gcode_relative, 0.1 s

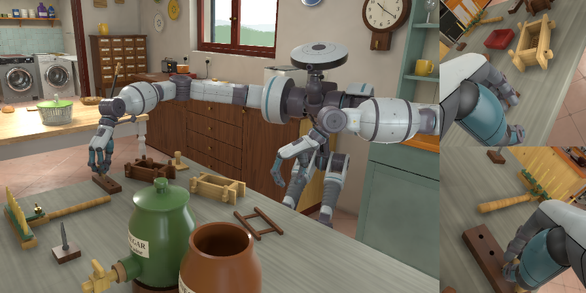R 853 -626 71, 1 0 -100, 98 19 1, 5, tips 21 43 153, 30 66 155, 5 71 154. L 663 78 115, 0 1 -100, -53 85 0, 34, tips 21 -31 153, 30 -85 154, 6 -85 154. Base. Camera 1753 420 619, -82 -47 -33, -50 87 1

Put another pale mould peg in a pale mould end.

T1 G91 G1 X0.0 Y-0.1 Z8.6 A0.0 B0.0 C0.0 S0.0
T2 G91 G1 X0.0 Y0.0 Z0.0 A0.0 B0.0 C0.0 S34.1
